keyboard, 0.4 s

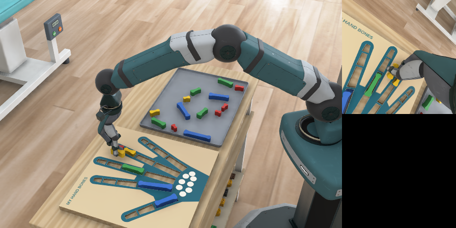R -160 947 981, 51 80 -32, -67 61 43, 0, tips 45 47 119, 20 46 120, 5 41 64. Base. Camera 1001, 0 64 77, 100 0 0

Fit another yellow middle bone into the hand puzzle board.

> a8 f4 s19
